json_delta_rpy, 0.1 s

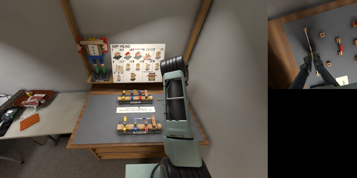R 614 -203 911, -1 0 -100, -100 0 1, 7. Base. Camera 3 133 1588, 73 -2 -68, -2 -100 0

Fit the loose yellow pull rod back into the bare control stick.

{"arm": {"position": {"x": 0.0, "y": 0.0, "z": 6.4}, "grip": 0.00}}
